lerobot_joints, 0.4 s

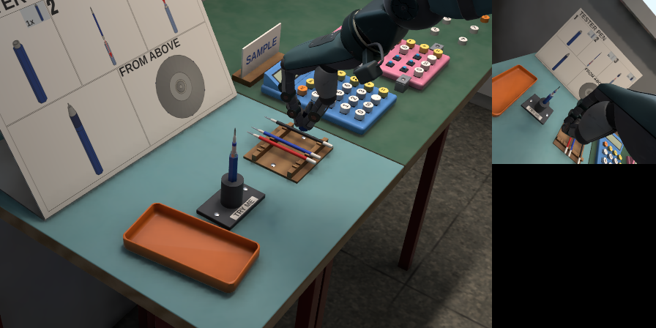R joints -4 -8 128 23 0, 485 44 157, -1 0 -100, 100 6 -1, 0, tips 19 40 123, 21 51 124, 4 59 127. Torso joints 489. Camera 70 752 735, 45 -63 -63, -79 -61 5
{"j1.pos": -3.9, "j2.pos": -7.8, "j3.pos": 128.5, "j4.pos": 22.7, "j5.pos": 0.2, "grip.pos": 0, "thumb_x.pos": 18.5, "thumb_y.pos": 40.1, "thumb_z.pos": 123.3, "index_x.pos": 21.2, "index_y.pos": 51.1, "index_z.pos": 124.1, "middle_x.pos": 3.8, "middle_y.pos": 58.6, "middle_z.pos": 126.6, "t1.pos": 489.3}

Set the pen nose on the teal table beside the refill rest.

{"j1.pos": -3.1, "j2.pos": 1.8, "j3.pos": 136.3, "j4.pos": 6.0, "j5.pos": -0.2, "grip.pos": 0, "thumb_x.pos": 17.5, "thumb_y.pos": 43.1, "thumb_z.pos": 123.3, "index_x.pos": 21.1, "index_y.pos": 50.3, "index_z.pos": 124.2, "middle_x.pos": 4.0, "middle_y.pos": 55.4, "middle_z.pos": 125.8, "t1.pos": 489.3}
